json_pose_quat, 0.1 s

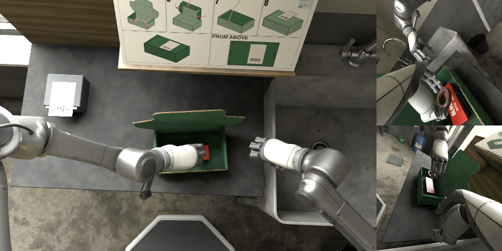R 479 -261 116, 0 0 -100, 50 87 0, 40, tips 14 23 134, 25 79 136, 6 79 135, -11 80 131. L 488 -25 108, 26 -4 -96, -6 100 -6, 45, tips 13 -16 134, 25 -78 136, 7 -75 136, -11 -71 132. Base. Camera 381 -25 1079, 20 0 -98, 1 -100 1
{"right": {"position": [0.479, -0.261, 0.116], "rotation": [0.002, -0.258, -0.966, 0.001], "gripper": 0.040, "thumb": [0.014, 0.023, 0.134], "index": [0.025, 0.079, 0.136], "middle": [0.006, 0.079, 0.135], "ring": [-0.011, 0.080, 0.131]}, "left": {"position": [0.488, -0.025, 0.108], "rotation": [0.132, -0.035, 0.990, -0.023], "gripper": 0.045, "thumb": [0.013, -0.016, 0.134], "index": [0.025, -0.078, 0.136], "middle": [0.007, -0.075, 0.136], "ring": [-0.011, -0.071, 0.132]}, "base": [0.000, 0.000, 0.000]}

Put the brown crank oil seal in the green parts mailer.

{"right": {"gripper": 0.039, "index": [0.025, 0.079, 0.135]}, "left": {"position": [0.503, -0.037, 0.078], "rotation": [0.131, -0.040, 0.990, -0.027], "gripper": 0.030, "thumb": [0.012, -0.027, 0.133], "index": [0.024, -0.070, 0.134], "middle": [0.007, -0.071, 0.135], "ring": [-0.011, -0.072, 0.132]}}
